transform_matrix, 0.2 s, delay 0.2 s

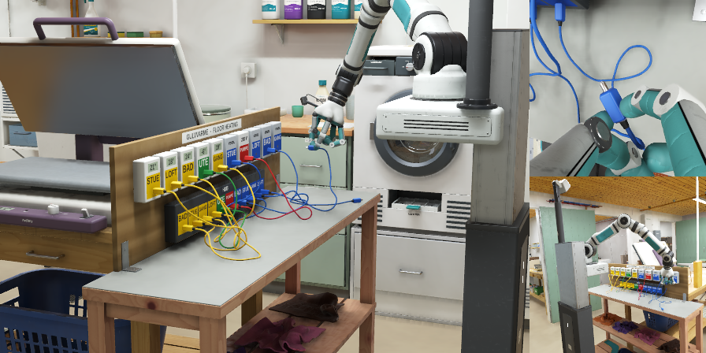R 523 -397 179, 34 29 -90, -68 -58 -44, 39, tips 0 28 101, 12 0 143, 16 22 108, -16 22 108, -12 -1 143. Base. Camera -346 2102 562, 38 -91 -18, -92 -38 0
matrix: 0.646 -0.683 0.341 0.523 -0.764 -0.579 0.285 -0.397 0.002 -0.445 -0.896 0.179; gripper: 0.039; thumb: 0.000 0.028 0.101; index: 0.012 0.000 0.143; middle: 0.016 0.022 0.108; ring: -0.016 0.022 0.108; little: -0.012 -0.001 0.143
base: 0.000 0.000 0.000

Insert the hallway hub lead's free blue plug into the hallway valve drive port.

matrix: 0.383 -0.825 0.416 0.561 -0.924 -0.345 0.166 -0.395 0.006 -0.448 -0.894 0.181; thumb: 0.000 0.028 0.100; index: -0.004 0.002 0.132; little: 0.003 -0.001 0.134
